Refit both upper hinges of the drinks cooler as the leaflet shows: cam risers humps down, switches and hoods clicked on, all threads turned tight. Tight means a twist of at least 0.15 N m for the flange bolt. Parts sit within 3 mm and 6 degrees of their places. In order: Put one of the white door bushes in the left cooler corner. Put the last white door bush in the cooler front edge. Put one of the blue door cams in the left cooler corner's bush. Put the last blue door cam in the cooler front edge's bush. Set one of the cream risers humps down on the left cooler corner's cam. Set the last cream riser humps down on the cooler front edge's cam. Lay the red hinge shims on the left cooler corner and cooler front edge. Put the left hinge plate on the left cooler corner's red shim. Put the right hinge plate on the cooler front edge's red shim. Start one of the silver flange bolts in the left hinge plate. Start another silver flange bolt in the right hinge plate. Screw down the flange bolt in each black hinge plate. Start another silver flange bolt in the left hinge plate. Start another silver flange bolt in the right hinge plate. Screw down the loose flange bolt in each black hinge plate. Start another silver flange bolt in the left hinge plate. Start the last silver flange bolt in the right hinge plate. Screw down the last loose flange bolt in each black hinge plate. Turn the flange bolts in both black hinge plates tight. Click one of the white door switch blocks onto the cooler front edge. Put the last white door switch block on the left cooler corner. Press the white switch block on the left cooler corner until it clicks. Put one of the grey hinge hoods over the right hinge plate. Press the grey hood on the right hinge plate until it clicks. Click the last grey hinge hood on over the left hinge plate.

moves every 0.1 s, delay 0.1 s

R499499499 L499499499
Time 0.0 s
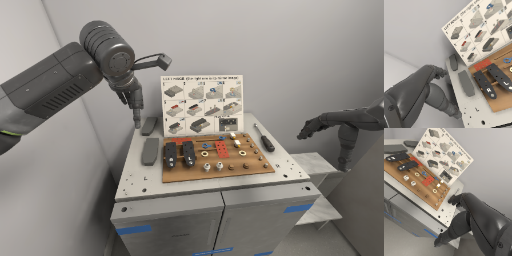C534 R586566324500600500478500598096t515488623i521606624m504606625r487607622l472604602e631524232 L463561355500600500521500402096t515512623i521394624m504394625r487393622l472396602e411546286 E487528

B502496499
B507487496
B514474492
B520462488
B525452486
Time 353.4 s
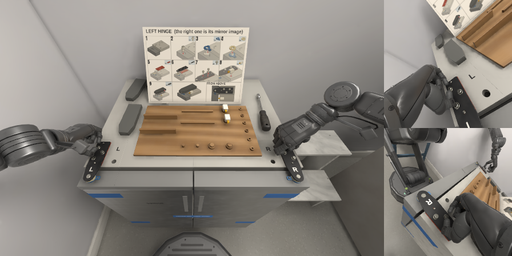C548 R582615321505600501405505469007t517531606i518563608m507544574r490540566l478539559e632551263 L419615327500600510494510401007t518469607i518437608m506457574r490459566l479461560e365553240 E500543

hold
hold
R500501499 L500501499
R499503499500499500500t500503500i500497500 L500503500t500497500i501503500
Rt500505500i500495500 Lt500495500i501505500
Ri501495500
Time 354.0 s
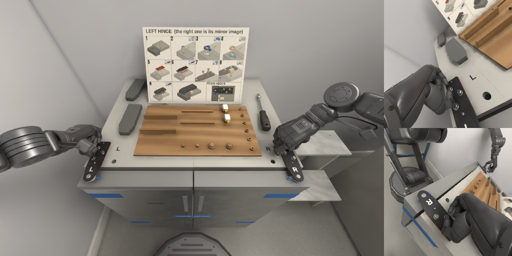C548 R582616321505600501405505468005t517533606i518562608m507544574r490540566l478539559e632552264 L419616328500600510497510401005t517467606i518439608m506457574r490459566l479461560e365553241 E500543

Ri501495500 Li500505500
Rt500497500i501495500 Lt500503500i500505500
Ri500495500 Li500505500
Rt501502498i501496498m500500499 Lt500502500i500501500
Rm500500498r500500499l501500499 Lt501497498i501503497l500500499
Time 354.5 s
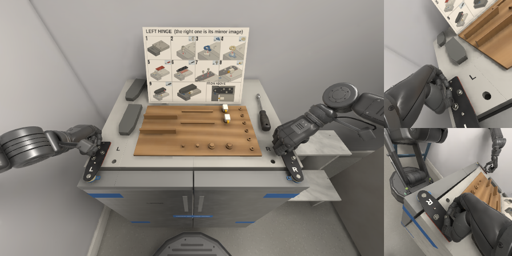C548 R582616321505600501405505468002t517533607i519555609m507544575r490540566l478539559e632551264 L419616328500600510497510401001t517467606i519445608m506457574r490459566l479461560e366553241 E500543

Rt501505498i501496497r500501498 Li501503498m500500499r500500499l500500498
Rt500505498m500500498 Lt501496499m500500498r500500498
Rt500505498i500494497m500500498r500501498l500500499 Li500504498
Rt501506498l500500499 Lt500496498i500505497m500500498r500500498l501499499
Ri501493496m500500498 Lt501495498i501506497
Rt501507497i502492496r500500499l500500499
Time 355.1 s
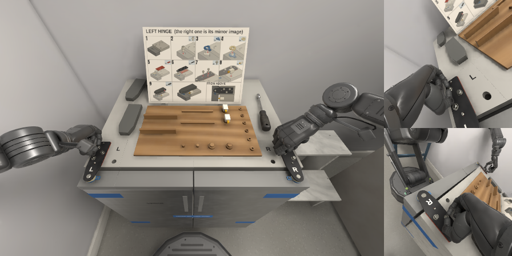C548 R582616321505600501405505468000t518535606i519555608m507544570r490541563l479540557e632551264 L419616327500600510497510401000t517466606i519445608m506457571r490459563l479460557e366553241 E500543

Rt501508496i502491495 Lt501493497i501508496m500500499l500500499
R501500500
Rt500510495i501490494m500500499r500500499l500500499
Lt501491496i502509495m500500499r500499499l500500499
hold
Rt501511494i502489493r500500499 Lt501490495i502510494r499500499
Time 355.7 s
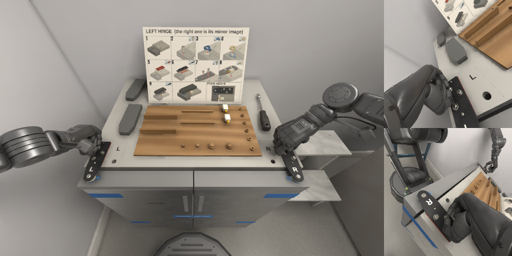C548 R582616321505600501405505468000t517535606i519555608m507544569r490541562l478540556e632551264 L419616328500600510497510401000t517465606i519445608m506457570r490459562l479460556e366553241 E500543

hold
Rt501512493i502487492m500500499l501501499 Lt501489494i502512493m500500499r500500499l500500499
hold
Rt503513493i498488492r500501499 Lt502488493
Rt505515492i501486491m500500499 Lt501487493i502513492m500499499r500500499
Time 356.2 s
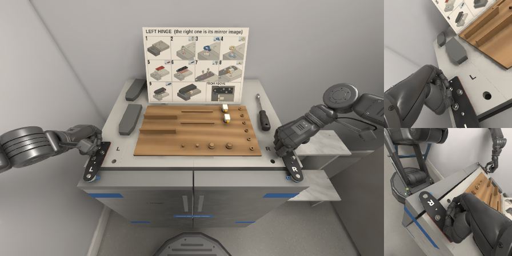C548 R582616320505600501406505468000t515535606i519555608m507544568r490541561l479540555e632552264 L419616328500599510497510401000t517465606i519444608m506457569r490459561l478460555e365553242 E500543

hold
Lt501486492i502515491
Rt502516490i502485490r500500499l500500499
Lt502485491i503516490m500500499r500499499l500499499
Rt502517489i502484489m500500499
R499499504500503501500 Lt502484490i503517488
R499499505500509500500
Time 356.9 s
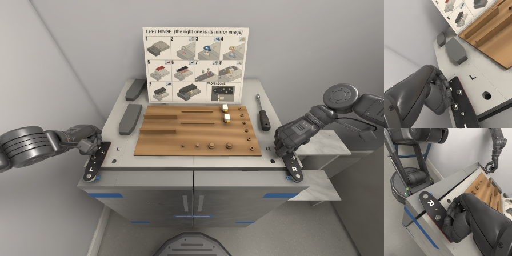C548 R582617320505600501405505468000t518535606i520555608m507544567r490541560l479541554e632552264 L419616328500599510497510401000t517465606i519445609m506456567r490458560l478459554e365553242 E500543

R499499505501514500500t503519488i503483488m500500499r499501499l500500499 Lt503483489m500500499
R499499505501516500500 Lt503482489i504518487r500500499l501500499
R500499505501517500500t504520487i504482487 L501501500500504500500
R500499505501517500500 L501501500500511500500t503481488i504519486
R500499505501517501500t505521486i504481486r500500499 L501501500500516500500
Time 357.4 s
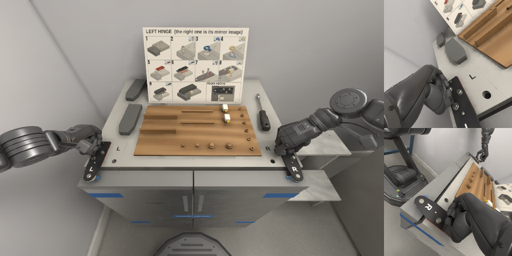C548 R582617320505600500401505491000t516536606i519554608m507544566r490542559l478541553e634552259 L419616328500599510494510401000t517465606i519444609m506456566r490458559l479459553e365553242 E500543

R500499506501516501500 L501501500500518500500t503481487i505520485m500500499
R500499506501516500500 L501501500500518500500
R499498506500516500500t506523485i504484488m500501499 L501501500499518499500t502480486i505521484r499499499
R499498506500517500500t506524485i504483488l500501499 L501501500499519499500
R499498506501517500500t506524484i504483487 L502501500500519500500t501479486i505522483m500500499l500499499
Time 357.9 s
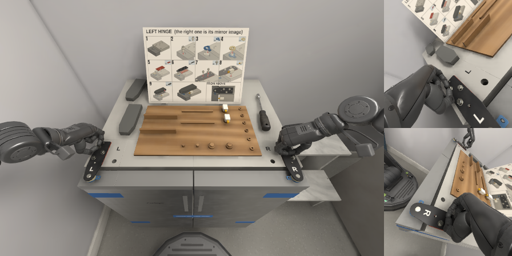C548 R582617320505600498402505521000t515537606i520548606m507545565r490542558l478541553e637552252 L419616328504600509461510408000t520464606i518444609m506456565r490458558l479459553e365553238 E500543

R499499506501513500500t506526483i504482485m500500499r500501499 L502500500501515500500
Rt505525483i505481483 L502501500500508500500t501478484i506523481r500500499
Rt505526482i505481482 L502501500
Rr500500499 Lt500478483i506524479
Rt505527481i505480481m500500499
R500499506501502501500l501500499 L502501500500502500500t500477482i506525478m500499499l500500499
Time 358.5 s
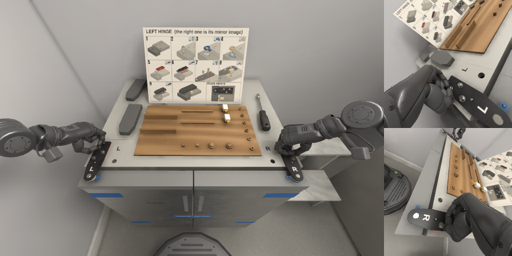C548 R582616320505600498405505532000t516539606i520547607m507545564r490543557l478542552e637553249 L419616328505599509450510414000t520464607i518444609m506456564r490458557l478458552e365553239 E500543

R500499506501506500500t506528480i506479480 L502501500500506500500
R500500506500510500500t506528479i506479479 L502501500500510500500t501476481i507526477r500499499
R499500506500508500500i506478478 L502500501500509500500
Rr500501499
hold
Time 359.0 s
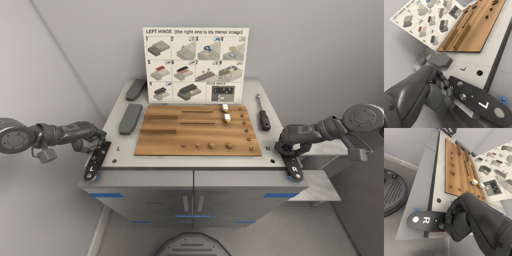C548 R582616320504600497409505541000t516539606i520547607m507545563r490543557l479542551e638553247 L419616328506599509442511419000t520463607i518444609m506455563r490457557l478458551e365553239 E500543

Rm500501499 L503501500
Lt500476481i507527476m500500499r500500499
hold
R500500506501503500500 L503501500499504500500
R500500506501508500500 L503501500499509500500
R500500506500510500500 L503501500500510500500
L503501500500507500500
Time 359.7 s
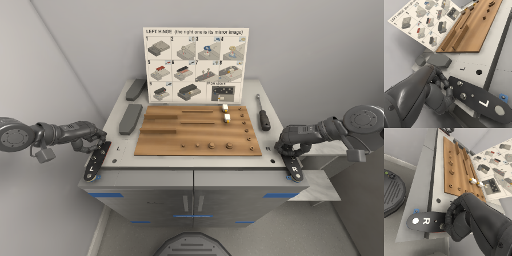C548 R582616320504600498411505545000t516539606i520547607m507546562r490543556l479542551e638553246 L419616328507599508439511422000t520463607i518444609m506455563r490457556l478458551e365553240 E500543

hold
hold
hold
R501500507501506500500
R501500507501510500500
